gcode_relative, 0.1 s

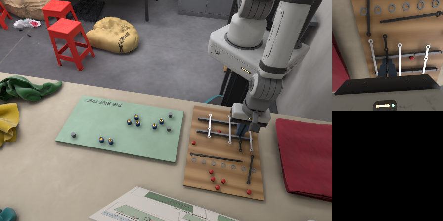R 389 272 30, 0 0 -100, 63 -78 0, 4. Base. Camera 869 408 650, -42 -47 -77, -76 65 2

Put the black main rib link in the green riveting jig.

G91 G1 X0.0 Y-1.0 Z9.0 A0.0 B0.0 C-0.5 S0.0
